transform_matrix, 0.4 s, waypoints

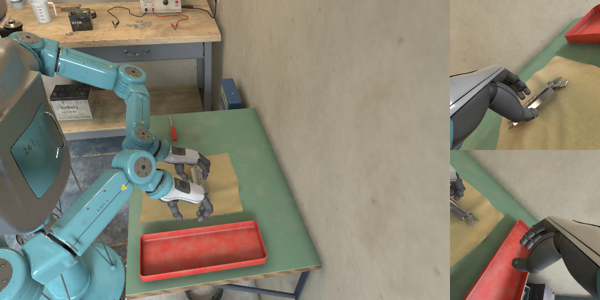R 553 -193 123, 0 -1 -100, 99 12 0, 33, tips 15 23 124, 21 71 125, 4 71 125. L 561 20 32, 31 5 -95, -94 -14 -31, 32, tips 15 -22 125, 21 -70 125, 4 -70 125. Base. Camera 606 -689 788, 4 74 -67, 100 -3 3
right matrix: -0.121 0.993 -0.001 0.553 0.993 0.121 -0.007 -0.193 -0.007 -0.002 -1.000 0.123; gripper: 0.033; thumb: 0.015 0.023 0.124; index: 0.021 0.071 0.125; middle: 0.004 0.071 0.125
left matrix: 0.152 -0.939 0.308 0.561 -0.988 -0.145 0.047 0.020 0.001 -0.312 -0.950 0.032; gripper: 0.032; thumb: 0.015 -0.022 0.125; index: 0.021 -0.070 0.125; middle: 0.004 -0.070 0.125
base: 0.000 0.000 0.000

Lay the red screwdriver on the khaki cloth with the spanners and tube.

right matrix: -0.121 0.993 -0.001 0.553 0.993 0.121 -0.007 -0.193 -0.007 -0.001 -1.000 0.123; thumb: 0.015 0.023 0.125
left matrix: 0.195 -0.971 0.138 0.504 -0.981 -0.194 0.024 0.158 0.004 -0.140 -0.990 0.054; gripper: 0.031; thumb: 0.015 -0.024 0.124; index: 0.021 -0.069 0.125
base: 0.000 0.000 0.001
